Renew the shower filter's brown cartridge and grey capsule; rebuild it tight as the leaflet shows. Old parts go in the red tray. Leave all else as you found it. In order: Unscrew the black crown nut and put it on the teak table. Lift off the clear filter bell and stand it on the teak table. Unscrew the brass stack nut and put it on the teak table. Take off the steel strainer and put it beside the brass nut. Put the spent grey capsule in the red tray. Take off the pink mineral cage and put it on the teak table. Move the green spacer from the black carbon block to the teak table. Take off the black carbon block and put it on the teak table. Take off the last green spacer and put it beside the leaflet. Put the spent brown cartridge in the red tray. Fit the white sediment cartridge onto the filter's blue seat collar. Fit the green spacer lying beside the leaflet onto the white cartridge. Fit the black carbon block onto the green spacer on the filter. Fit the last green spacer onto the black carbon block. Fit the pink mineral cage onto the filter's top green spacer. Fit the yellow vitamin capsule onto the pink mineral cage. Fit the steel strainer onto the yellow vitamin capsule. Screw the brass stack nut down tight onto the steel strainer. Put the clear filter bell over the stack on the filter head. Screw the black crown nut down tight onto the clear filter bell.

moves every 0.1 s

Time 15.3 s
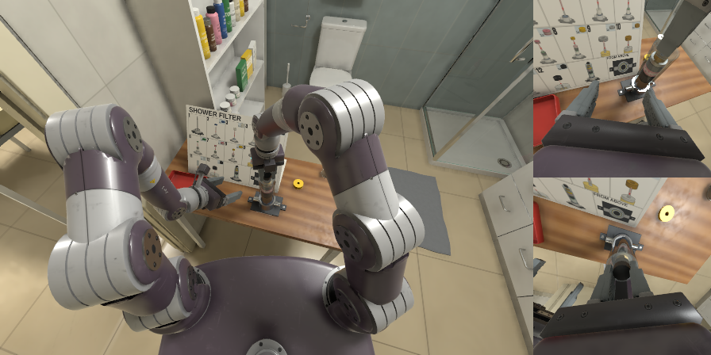C556 R502649354500600500598500520029e527548308 L472658348551561560576500435078e444553303 E500556

R500499499500500500500
hold
hold
hold
R500499499500500500500
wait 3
R500499499500500500512
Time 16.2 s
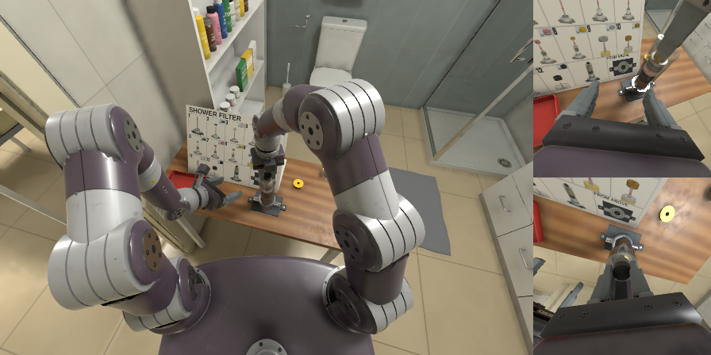C556 R502649354499600500598501520029e527548307 L472658348551561560576500435078e444553303 E500556

hold
hold
R501499499501517499500
R501498499501541499500
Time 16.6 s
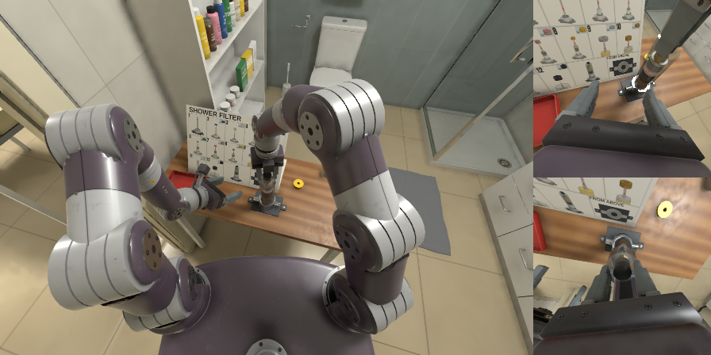C556 R502649354500600500599500511041e527547307 L472658348551561560576500435078e444553303 E500556

R500498499500556500500
R501498500500560501500
R501499499500560500500
R501499499500560500500
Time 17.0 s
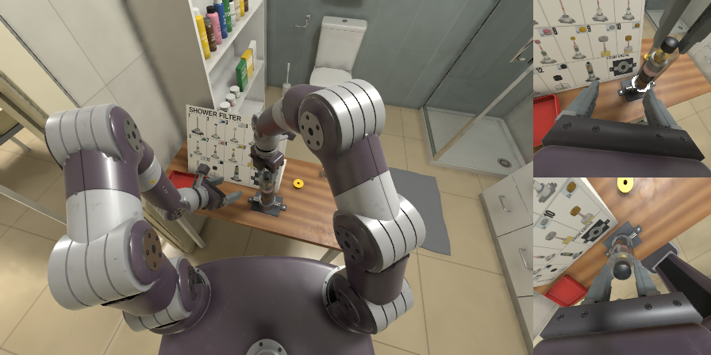C556 R502648354500600500565500424041e527547307 L472658348551561560576500435078e444553303 E500556

R500500499500560500500
R501499499501560500500
R501499499501560500500
R501499499500560501500
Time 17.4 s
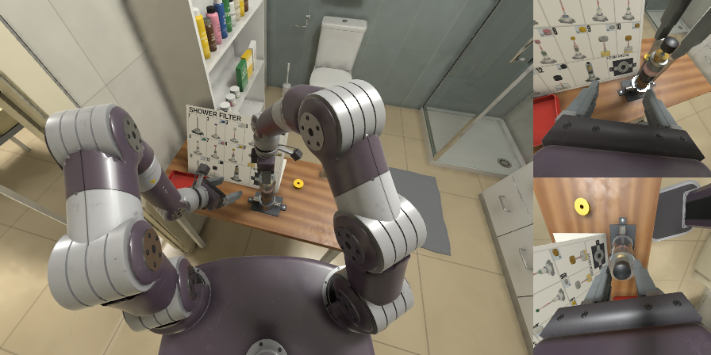C556 R502648354500600501481501402041e527547307 L472658348551561560576500435078e444553303 E500556

R501499499500560501500
R501499499500560500500
R500499499500560500500
R500499499500560501500
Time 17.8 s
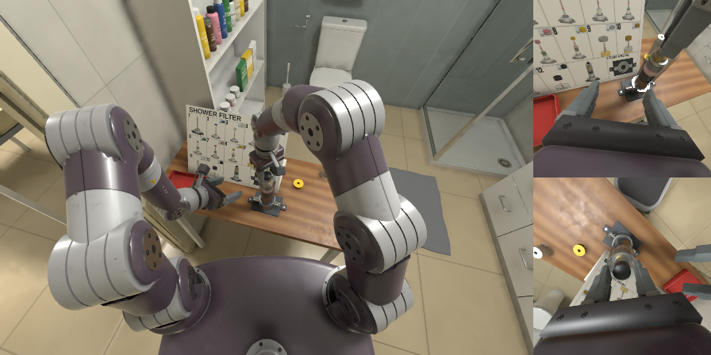C556 R502648354500600500412500453041e527548307 L472658348551561560576500435078e444553303 E500556

R500499499500560501500
R501499499500560500500
R501499499500560500500
R501499499501560501500
